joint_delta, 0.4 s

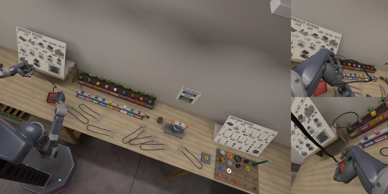R joints 4 -1 -11 117 37 -61 55, 453 -8 190, 13 94 -31, 93 -22 -28, 18, tips 17 24 107, 17 70 108, 6 44 74, -10 40 66, -21 39 60. L joints 37 67 -41 126 55 -87 96, 453 49 437, 22 -82 -52, -97 -25 -1, 2, tips 17 -34 106, 19 -56 108, 7 -45 62, -10 -43 56, -22 -42 51. Torso joints 567. Base. Camera -73 -760 1471, 53 4 -85, 30 -94 15

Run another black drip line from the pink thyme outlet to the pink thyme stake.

R492500491499491514514493t501505500i501495500m500500500r500500500l500500500 L500500500500500500500499t502486493i504517487m500500500r500500500l500500500 B500500500
